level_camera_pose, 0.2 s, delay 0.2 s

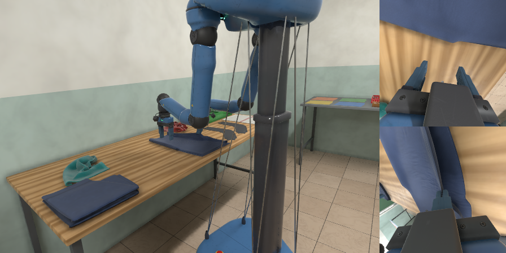R 39 452 1519, -35 84 -42, 54 55 64, 3. L -160 404 1305, 0 100 0, 77 0 -64, 69. Base. Camera 505, -1 26 97, 100 5 0
R510613630465584458554555564003 L460601576500600500577500436069 B500500500

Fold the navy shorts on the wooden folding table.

R511618631463582456553558563005
